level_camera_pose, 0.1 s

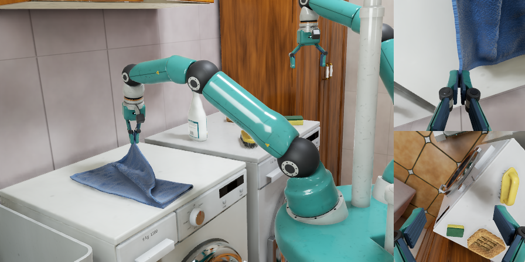R 395 170 1439, 0 100 0, -100 0 -4, 96. L -239 371 1313, -11 97 20, -94 -4 -33, 3. Camera 469, -1 26 97, 100 5 0
R599542610500600500400500496096 L440593578489597520406496467003

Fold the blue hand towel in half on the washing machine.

L432587574486595530409500458004
